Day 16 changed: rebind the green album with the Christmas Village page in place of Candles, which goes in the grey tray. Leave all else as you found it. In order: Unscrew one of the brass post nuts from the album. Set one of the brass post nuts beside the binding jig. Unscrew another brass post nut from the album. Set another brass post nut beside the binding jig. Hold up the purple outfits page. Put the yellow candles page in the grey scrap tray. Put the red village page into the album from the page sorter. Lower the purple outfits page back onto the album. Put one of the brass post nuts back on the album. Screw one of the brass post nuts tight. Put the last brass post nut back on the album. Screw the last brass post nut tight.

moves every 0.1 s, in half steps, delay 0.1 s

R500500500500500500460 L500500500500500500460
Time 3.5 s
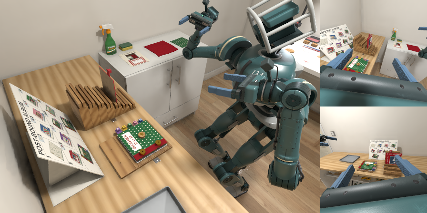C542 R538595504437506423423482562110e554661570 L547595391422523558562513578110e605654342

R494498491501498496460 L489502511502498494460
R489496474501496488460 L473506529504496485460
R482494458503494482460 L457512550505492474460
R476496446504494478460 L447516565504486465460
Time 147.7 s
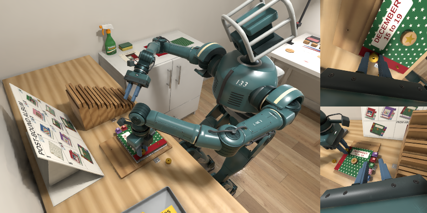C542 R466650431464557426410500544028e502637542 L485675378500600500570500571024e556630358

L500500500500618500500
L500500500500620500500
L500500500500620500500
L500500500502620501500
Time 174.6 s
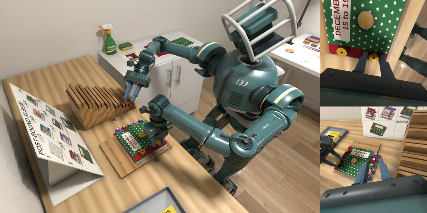C542 R466650431464557426410500544028e502636542 L501675390500600500575500566033e563630349

L500500500498382499500
L500500500500380500500
L500500500500380500500
L500500500500382500500
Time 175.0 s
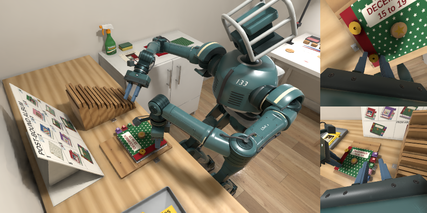C542 R466650431464557426410500544028e502636542 L501675390500600500497500600033e563630349

L502500501500382500500
L500500500500380500500
L500500500500378500500
L500500500500380500500
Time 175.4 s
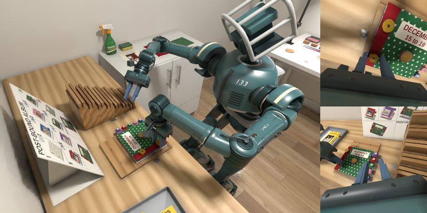C542 R466650431464557426410500544028e502636542 L501675390500600500422500562033e563630349

L500500500500380500500
L500500500501382498500
L500500500501382498500
L500500500498388499488
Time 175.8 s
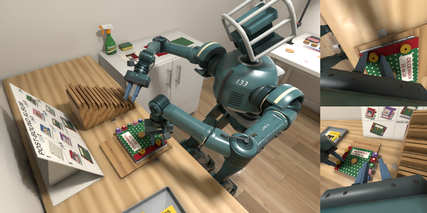C542 R466650431464557426410500544028e502636542 L501675390500600500402500479033e563630349

L500500500498428499500
L500500500500472500500
hold
hold
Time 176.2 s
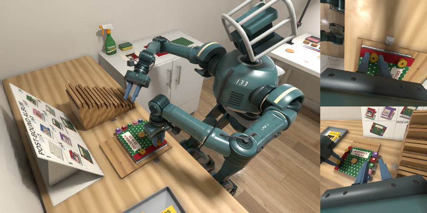C542 R466650431464557426410500544028e502636542 L501675390500600500420500440024e563629349

L500500500500500500496
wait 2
L500500500500548500500
L500500500500598500500
L500500500500618500500
L500500500500618500500
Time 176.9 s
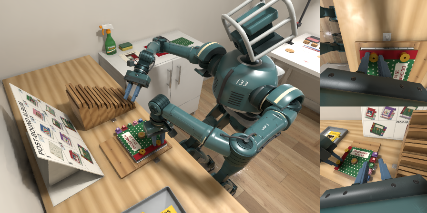C542 R466650431464557426410500544028e502636542 L501675390500600500404500471024e563630349

L500500500500620500500
L500500500500620500500
L500500500500620500500
L500500500500620500500
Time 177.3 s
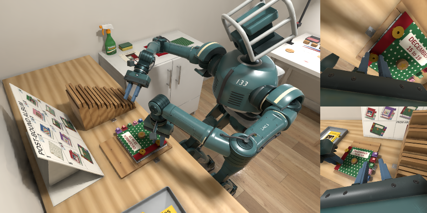C542 R466650431464557426410500544028e502636542 L501675390500600500416500555024e563630349

L500498500500620500500
L500498500500620500500
L500498500500618500500
L500498500500620500500
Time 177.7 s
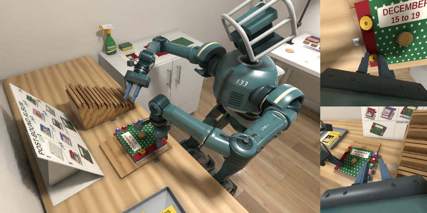C542 R466650431464557426410500544028e502636542 L501675390500600500489500599024e563630349

L500498500500620500500
L500498500500620500500
L500498500500620500500
L500498500500620500500
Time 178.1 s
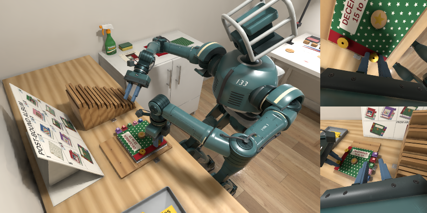C542 R466650431464557426410500544028e502636542 L501675390500600499569500572024e563630349

L500498500500620500500
L500498500500620500500
L500498500500620500500
L500498500500618500500
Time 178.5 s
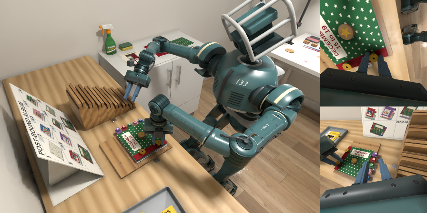C542 R466650431464557426410500544028e502636542 L501675390500600499600500492024e563630349

L500498500500620500500
L500498500500620500500
L500498500500620500500
L500498500500620500500
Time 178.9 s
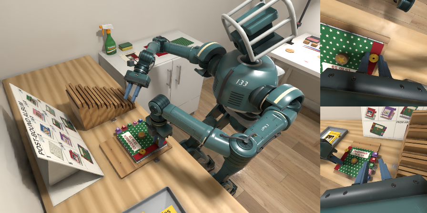C542 R466650431464557426410500544028e502636542 L501675390500600500558500418024e563630349

L500498500500620500500
L500498500500612500510
L500498500500572500500
L500500500500528500500
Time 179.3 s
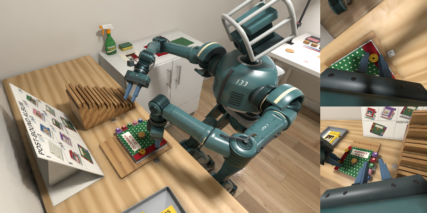C542 R466650431464557426410500544028e502636542 L501675390500600500476500403030e563630349

hold
hold
L500500500500450500500
L500500500500402500500
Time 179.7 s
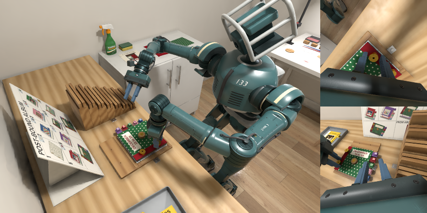C542 R466650431464557426410500544028e502636542 L501675390500600500464500407034e563630349

L500500500501382498500
L502500501501380498500
L502500501500380500500
L500500500500382500500
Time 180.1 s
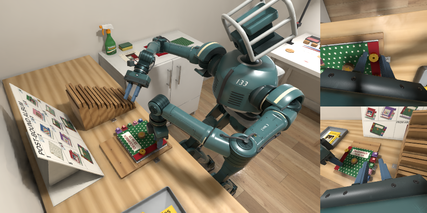C542 R466650431464557426410500544028e502636542 L501675390500600500541500409034e563630349

L500500497500380500500
L501500498500382500500
L500500500500382500500
L500500500500380500500
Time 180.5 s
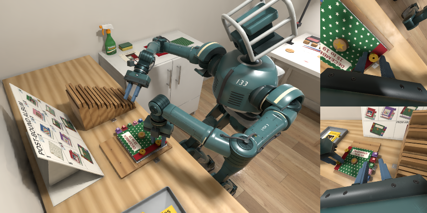C542 R466650431464557426410500544028e502636542 L501675389500600500596500472034e563630348

L500502500500380500500
L500502500500382500500
L500500500501380498500
L500500500501380498500
